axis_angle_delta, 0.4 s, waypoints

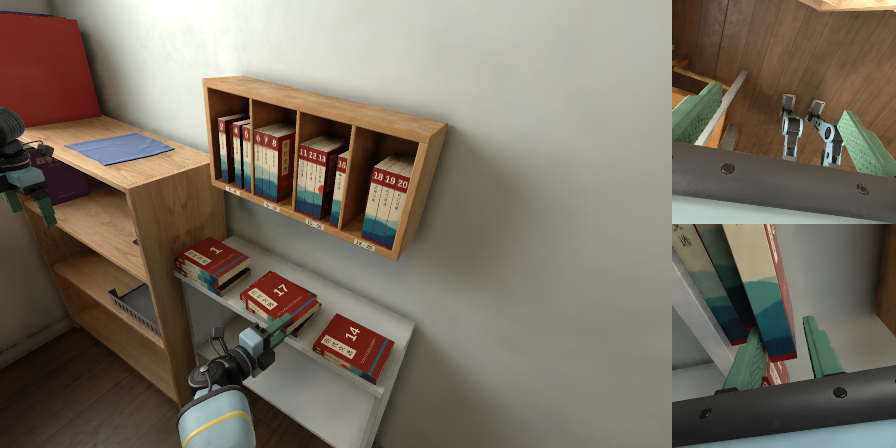R 608 -389 61, 96 -28 0, 0 -1 100, 36. L 505 249 222, 0 0 -100, 0 -100 0, 110. Base. Camera 128 -628 685, 82 25 -52, 36 -93 12

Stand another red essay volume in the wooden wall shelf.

right position: 0.4 -0.1 0.0; rotation: 0.41 0.74 0.54 0.1; gripper: 0.0
left position: 0.0 0.0 0.0
base: 0.0 0.0 0.0
